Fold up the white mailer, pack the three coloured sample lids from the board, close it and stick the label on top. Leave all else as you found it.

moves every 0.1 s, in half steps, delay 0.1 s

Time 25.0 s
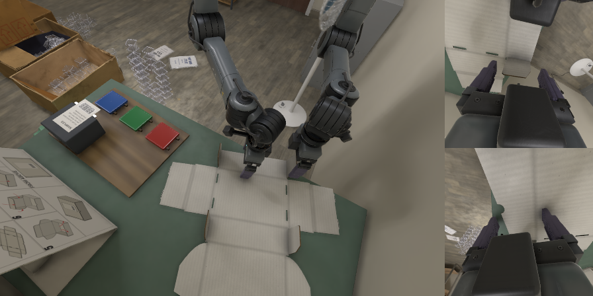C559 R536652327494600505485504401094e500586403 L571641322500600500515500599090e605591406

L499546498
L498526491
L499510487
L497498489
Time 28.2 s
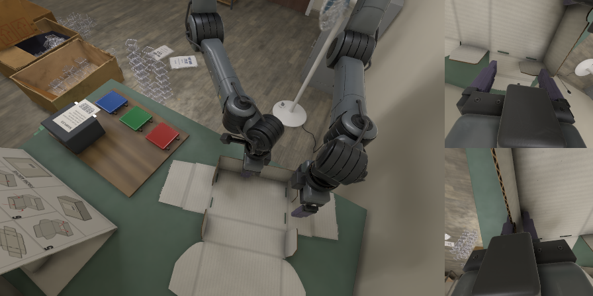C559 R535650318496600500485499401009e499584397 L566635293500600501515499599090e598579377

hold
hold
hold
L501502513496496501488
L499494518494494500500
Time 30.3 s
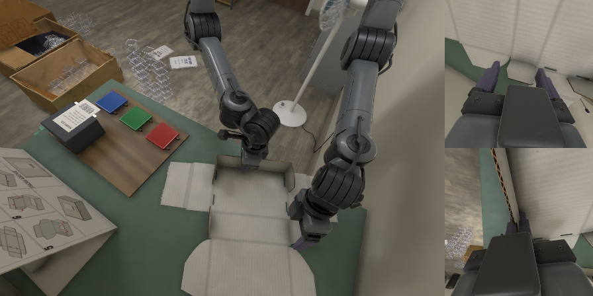C559 R534651322496600499492499400007e498586402 L564643272498598479508521597078e599570365

R496526507 L501532504
R496530509 L501528502
R495532511 L501524504
R495536511 L500518508
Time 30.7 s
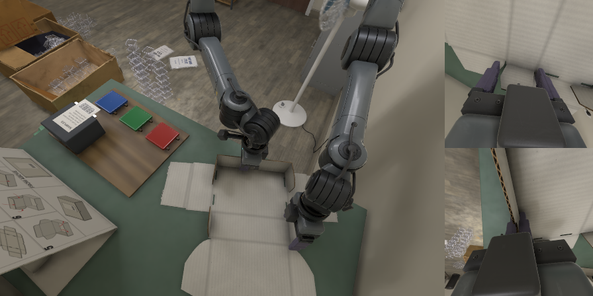C559 R534651322496600499492499400007e497586402 L564649272498598479508521597078e598569363

L502508515
L503500521
L502490523
L502480523
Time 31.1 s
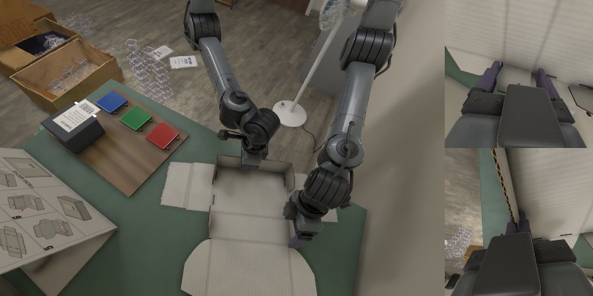C559 R534651322496600499492499400007e498586402 L564648274498598479508521597079e600572367

L503474528
L503470530506500500500
L505474538511500499500
L505476545513500497500
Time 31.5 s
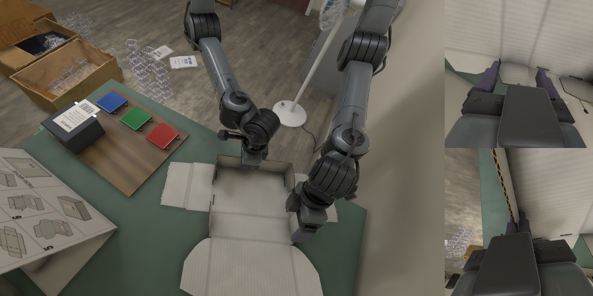C559 R534651322496600499492499400007e498586402 L564640278498598480508520598080e601576372

L508482551515500498500
L505486555517500498500
L506492559519500499500
L506496559519500499500
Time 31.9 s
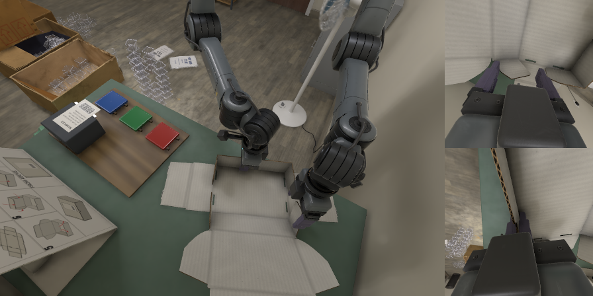C559 R534651322496600499492499400007e498586402 L564635287498599488508512599079e600579377

L508506558517500496500
L507512555515500498500
L508516550515498498500
L506520543
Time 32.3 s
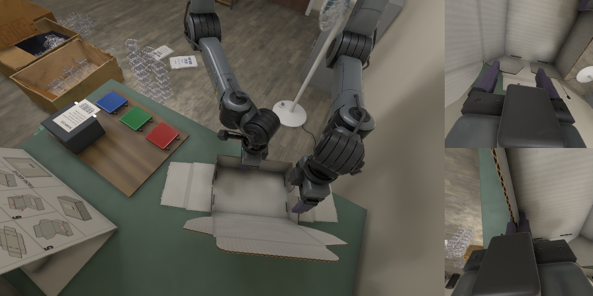C559 R534651322496600499492499400007e498586402 L565634296500600496508504600078e599582382

R498530510 L504520532508500500500
R498526508 L504522526508500500500
R499520506 L502526517511500499500
R499516504 L501530511515500500489
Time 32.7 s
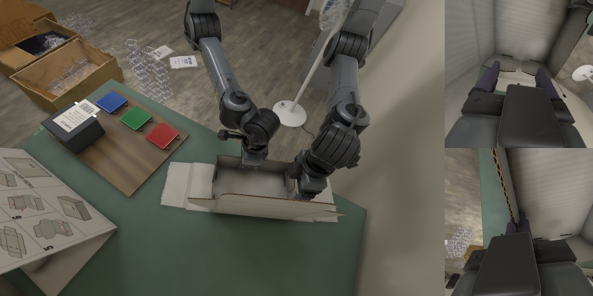C559 R534651322496600499492499400007e498586402 L566635300500600498508502600077e599583384

L502532509
L502532509
hold
hold
